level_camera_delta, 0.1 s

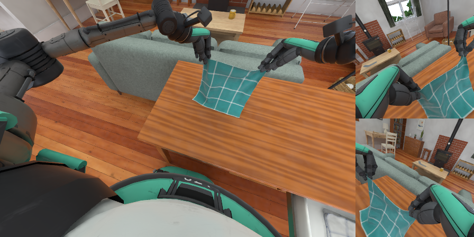R 297 290 363, -40 90 14, 2 -15 99, 0, tips 15 42 125, 22 51 126, 4 50 127, -13 47 121, -27 49 109. L 102 296 426, 36 93 -9, -57 14 -81, 0, tips 13 -40 125, 21 -51 126, 4 -51 126, -13 -47 121, -27 -49 110. Base. Head 15 54. Camera 1277, -3 87 49, 100 3 0

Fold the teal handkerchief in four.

R507508511502501499500t502521492i498490496m500492496r500500500l500500500 L506507510502499499500t503477491i499513495m500505498r500500500l500500500 B500500500
